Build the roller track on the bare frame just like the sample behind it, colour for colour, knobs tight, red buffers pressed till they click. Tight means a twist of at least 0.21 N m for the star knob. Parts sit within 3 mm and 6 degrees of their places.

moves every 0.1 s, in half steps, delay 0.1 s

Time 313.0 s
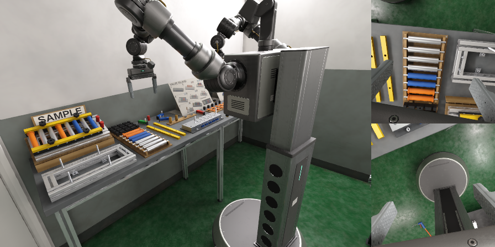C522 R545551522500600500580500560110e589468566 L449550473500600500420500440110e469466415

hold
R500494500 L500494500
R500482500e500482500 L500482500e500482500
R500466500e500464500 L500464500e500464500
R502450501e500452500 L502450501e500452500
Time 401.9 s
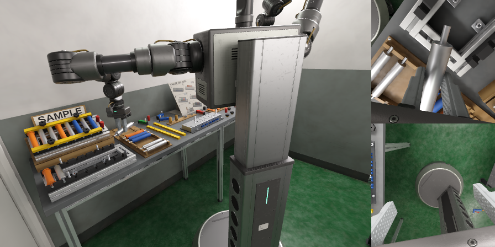C522 R609529533500600500592500462110e662430505 L412595468499600502403499525024e404508410

L411500403502440501500
L409500402503440499500
L410498405504440501500e533488440
L412498406503442502500e529494450
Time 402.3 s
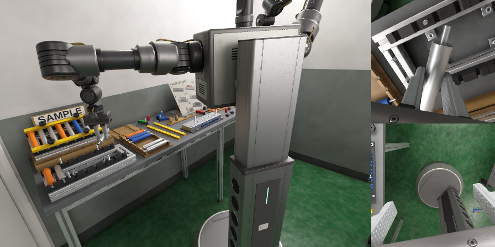C522 R609529533500600500592500462110e662430505 L394595448498600503402499482024e411503393

L419502413503446502500
L427506419502450501500
L440514435503458499500
L449522446502464501500
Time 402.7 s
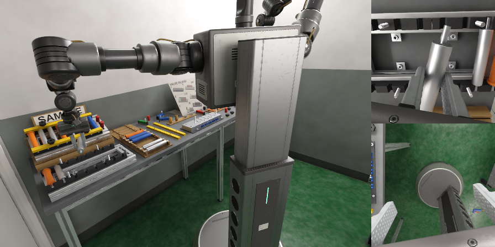C522 R609529533500600500592500462110e662430505 L377595430497600504415500447024e416502385

L461538464502474501500
L472550476500484500500
L485560490500492500500
L493560500
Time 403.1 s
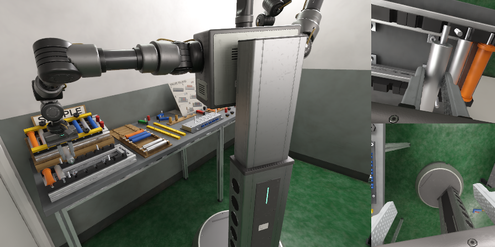C522 R609529533500600500592500462110e662430505 L369603421496600504428500431024e415504386

L498546503
L499526502
L503510499
L503502499
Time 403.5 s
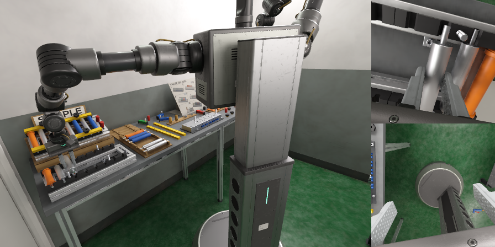C522 R609529533500600500592500462110e662430505 L368612421496600504429500430024e412506390

hold
hold
hold
L500504500
L502510501
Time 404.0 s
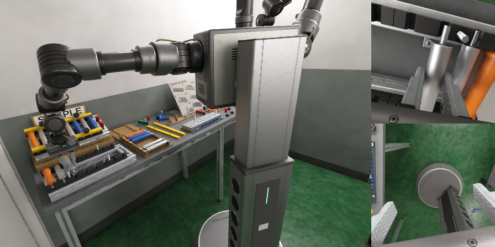C522 R609529533500600500592500462110e662430505 L368613421496600504428500430024e412507390

L503510499
L504508498e501506498
L502508497497500498500e495510504
L501512498495500497500
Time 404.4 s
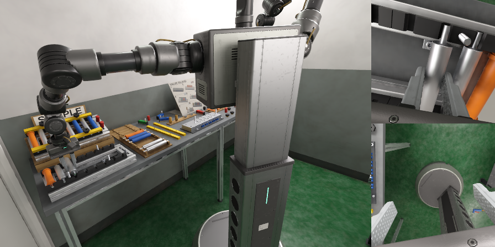C522 R609529533500600500592500462110e662430505 L368615421496600504428500430024e412507391

L499516502495500494500
L499518502495500494500
L499512502
hold
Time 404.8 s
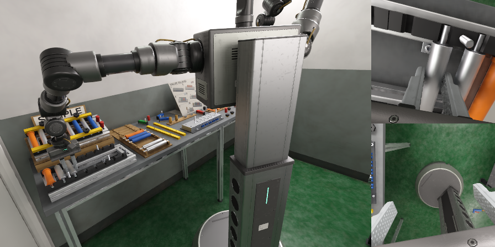C522 R609529533500600500592500462110e662430505 L368618421500600501428500430024e409509395

hold
hold
hold
L499500502500500500510
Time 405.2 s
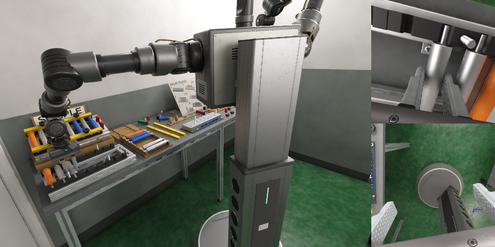C522 R609529533500600500592500462110e662430505 L368619421500600500428500430024e409510396

L499500502500500500505
hold
hold
hold
